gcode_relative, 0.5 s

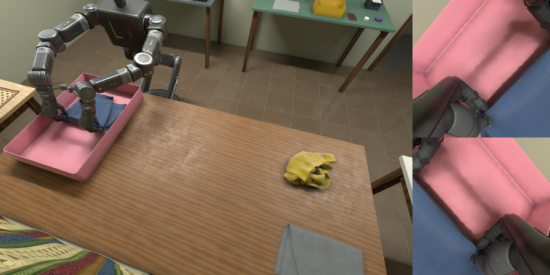R 687 -72 42, -28 -6 -96, 93 22 -28, 2, tips 17 34 125, 21 52 126, 3 50 126, -13 48 122, -27 49 109. L 687 126 43, -28 6 -96, -94 18 28, 4, tips 17 -35 125, 22 -55 127, 6 -54 128, -12 -47 122, -28 -49 109. Base. Camera 1122 850 870, -55 -16 -82, -31 95 2

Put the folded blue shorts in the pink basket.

T1 G91 G1 X13.4 Y0.6 Z-9.4 A-0.4 B0.5 C0.0 S0.0
T2 G91 G1 X13.3 Y0.0 Z-9.8 A0.2 B0.6 C0.0 S0.0
